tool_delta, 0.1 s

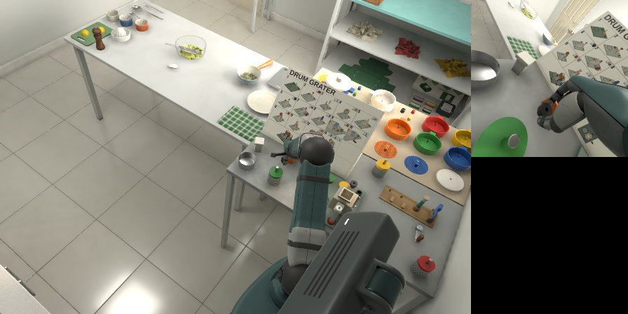R 314 1221 985, 0 100 0, 13 0 99, 13, tips 15 27 124, 15 67 125, 7 43 65. Base. Camera 2150, 6 78 63, 100 -7 0

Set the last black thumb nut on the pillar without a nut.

R466461471501501507487t500507498i500493498m500500499 B500500500
